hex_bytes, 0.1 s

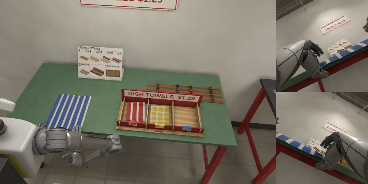R -441 1359 954, -12 44 89, 5 -89 45, 69, tips 12 8 134, 25 93 135, 7 94 135, -11 94 131. L -684 1360 980, 30 44 85, -5 89 -45, 69, tips 12 -8 134, 25 -93 135, 7 -93 135, -11 -95 131. Base. Camera 1363, 1 70 72, 100 -1 0

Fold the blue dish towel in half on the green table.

7F681382E7F07FD7F45668008008008008008008008008008008008007F67E682A8207FF80B556800800800800800800800800800800800800800800800
